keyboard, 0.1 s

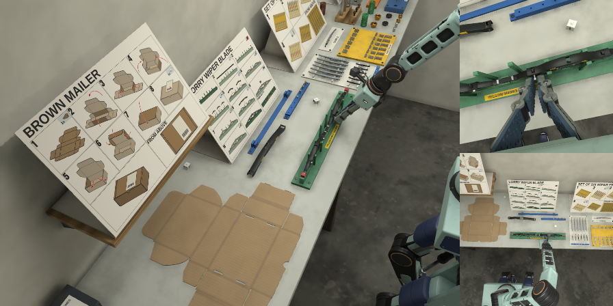R 327 1020 1102, -45 87 23, 45 0 89, 7. Base. Camera 1926, -5 73 68, 100 7 0

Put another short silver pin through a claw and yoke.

> z15
